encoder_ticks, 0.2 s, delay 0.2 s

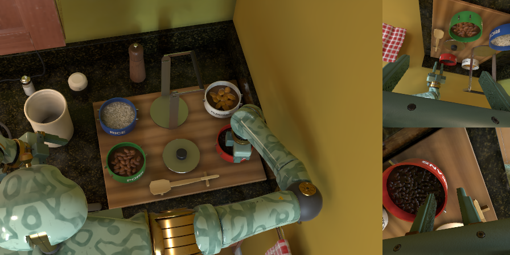R joints 22 80 -39 100 103 -87 -36, 351 -494 89, 0 0 -100, -98 20 0, 34. L joints 63 40 -67 131 97 -72 17, 325 0 257, 4 -71 -70, 100 4 1, 110. Torso joints 471. Base. Camera -253 -162 1489, 45 -13 -88, -18 -98 5
2299,2963,1609,3189,3218,1054,1637,34,2763,2502,1290,3542,3156,1224,2237,110,471,0,0,2048

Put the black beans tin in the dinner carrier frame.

2281,2916,1597,3141,3164,1087,1605,34,2762,2502,1290,3542,3155,1224,2236,110,471,0,0,2048
